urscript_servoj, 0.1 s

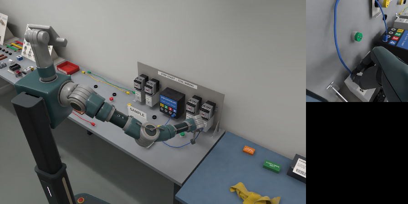R joints 14 59 -8 51 100 -54 -146, 520 -609 79, 64 -40 -66, 21 91 -35, 0, tips 14 40 124, 17 52 126, 7 44 68, -10 41 60, -22 40 54. Torso joints 802. Base. Camera -727 -905 1255, 72 35 -61, 42 -91 -2
servoj([0.2493, 1.0214, -0.1335, 0.8935, 1.7388, -0.9403, -2.5534])
rq_move(255)
set_thumb([0.014, 0.040, 0.124])
set_index([0.017, 0.052, 0.126])
set_middle([0.007, 0.044, 0.068])
set_ring([-0.010, 0.041, 0.060])
set_little([-0.022, 0.040, 0.054])
set_torso([0.802])
set_base([0.000, 0.000, 0.0000])

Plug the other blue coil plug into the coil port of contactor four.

servoj([0.2901, 1.0117, -0.1453, 0.8594, 1.7277, -0.9495, -2.5672])
set_thumb([0.015, 0.045, 0.122])
set_index([0.018, 0.043, 0.123])
set_middle([0.007, 0.044, 0.070])
set_ring([-0.010, 0.041, 0.061])
set_little([-0.022, 0.039, 0.056])
set_base([0.000, 0.000, -0.0003])
